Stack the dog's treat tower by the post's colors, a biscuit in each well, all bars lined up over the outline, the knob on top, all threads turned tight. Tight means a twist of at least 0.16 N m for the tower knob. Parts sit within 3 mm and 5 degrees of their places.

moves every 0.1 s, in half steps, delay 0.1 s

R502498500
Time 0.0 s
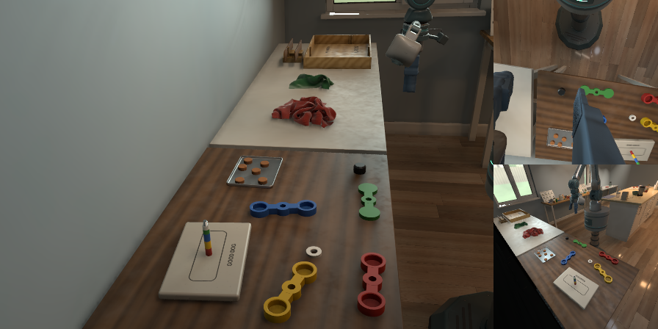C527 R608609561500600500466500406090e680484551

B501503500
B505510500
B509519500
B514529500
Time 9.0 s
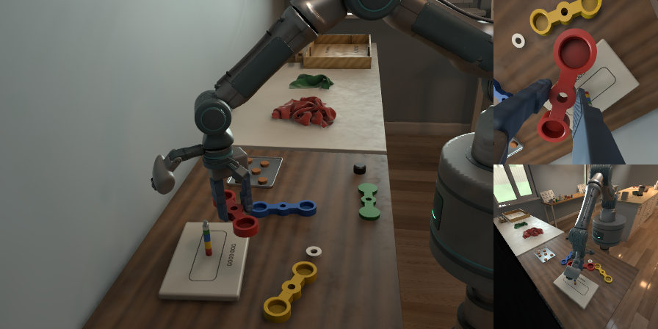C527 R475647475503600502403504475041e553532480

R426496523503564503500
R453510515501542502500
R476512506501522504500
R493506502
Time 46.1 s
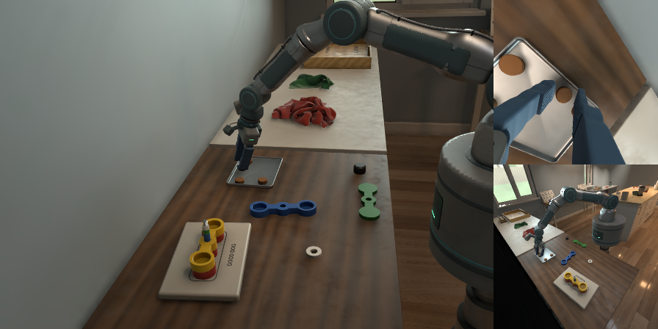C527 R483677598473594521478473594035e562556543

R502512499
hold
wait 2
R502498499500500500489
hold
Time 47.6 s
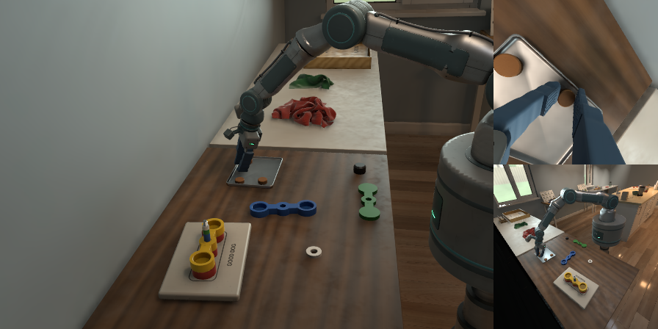C527 R483677598473594520478474594028e562555543

R498448458503476495500
R491444428504460491500
R487446400505448487500
R487452384505440487500
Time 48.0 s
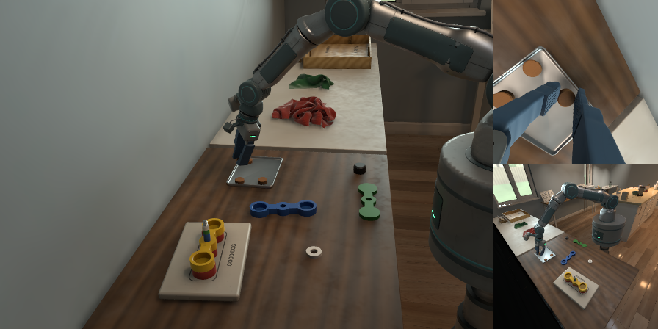C527 R481666585474595517452472583028e562544536

R488460378505436489500
R487464375505434489500
R487466375505434489500
R487470375504434491500
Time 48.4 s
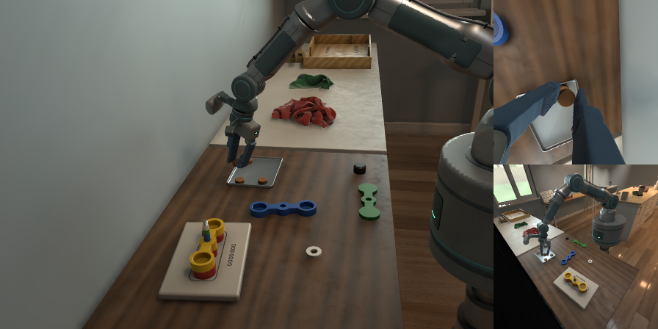C527 R479659562476596510421474555028e561534524

R487474373502434490500
R485474373502434490500
R487474373504434493500
R487476373504434493500
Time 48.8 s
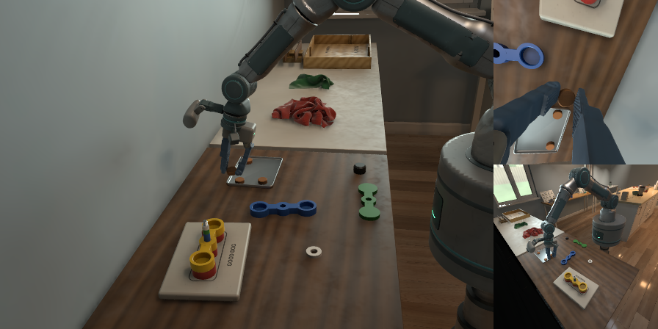C527 R476654536479598503403479510028e559529511

R487478373502434492500
R487480375501434494500
R487482375501434496500
R487482375501432496500
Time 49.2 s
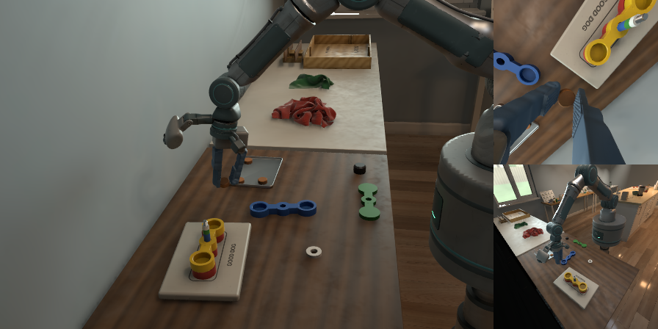C527 R472649506485599496411485457028e557527499

R489484374501432494500
R489488374501432494500
R489490376499432496500
R489498376499434498500
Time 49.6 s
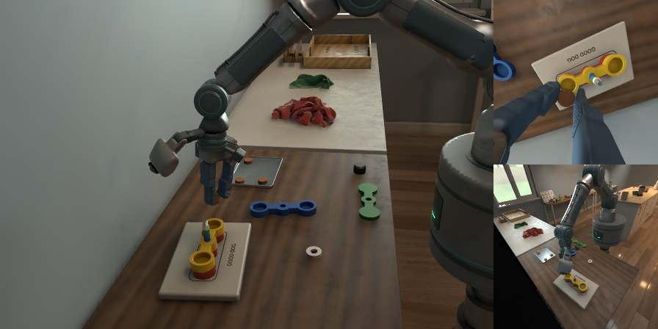C527 R470647482491599493438489423028e554531486

R488508378499434498500
R492528395499440498500
R495552427499454498500
R499560461498470500500
